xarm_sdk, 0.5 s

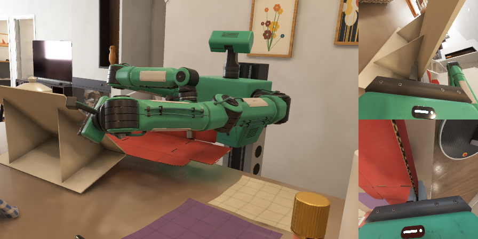R 441 119 1018, 9 25 -96, -96 -25 -15, 3. L 832 70 1099, -6 -96 -27, -61 -18 77, 4. Base. Camera 1220 814 1286, -70 -68 -20, -70 71 6
right.set_servo_cartesian([440.8, 118.7, 1018.4, -171.0, 12.8, -73.5])
right.set_gripper_position(22)
left.set_servo_cartesian([831.7, 70.1, 1099.2, 109.4, -35.1, -15.1])
left.set_gripper_position(29)
base.move(0.0, 0.0, 0.0)

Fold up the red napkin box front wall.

right.set_servo_cartesian([437.2, 119.4, 1018.1, -171.3, 12.7, -73.4])
right.set_gripper_position(0)
left.set_servo_cartesian([832.8, 69.8, 1099.1, 109.9, -34.4, -14.7])
left.set_gripper_position(0)
base.move(0.1, -0.1, 0.0)
